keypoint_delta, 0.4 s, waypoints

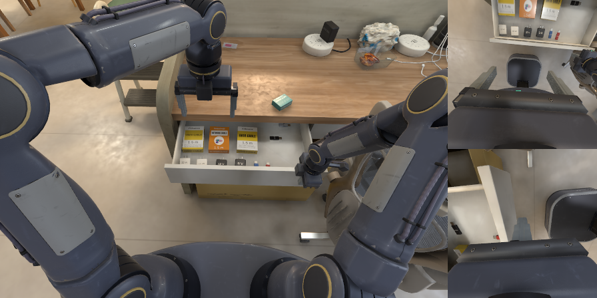R 282 744 369, 0 100 7, -3 7 -100, 0. L -40 413 400, 0 100 0, 100 0 -3, 110. Camera 829, 0 82 57, 100 0 0

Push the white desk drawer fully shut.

R501522508499499504499500495 L500500500
